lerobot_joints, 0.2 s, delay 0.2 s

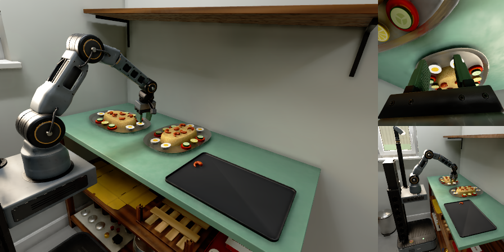R joints 2 29 97 13 54 -88, 544 14 93, 3 18 -98, -98 20 0, 46. Torso joints 471. Base. Camera -201 -759 495, 78 50 -38, 57 -82 8
{"j1.pos": 2.4, "j2.pos": 28.6, "j3.pos": 96.6, "j4.pos": 12.8, "j5.pos": 54.0, "j6.pos": -88.3, "grip.pos": 49, "t1.pos": 470.9, "forward.pos": 0.0, "left.pos": 0.0, "turn_left.pos": 0.0}

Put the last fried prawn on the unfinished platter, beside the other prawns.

{"j1.pos": 14.7, "j2.pos": 28.2, "j3.pos": 97.1, "j4.pos": 8.2, "j5.pos": 55.0, "j6.pos": -94.6, "grip.pos": 49, "t1.pos": 470.9, "forward.pos": 0.1, "left.pos": 0.0, "turn_left.pos": 0.0}
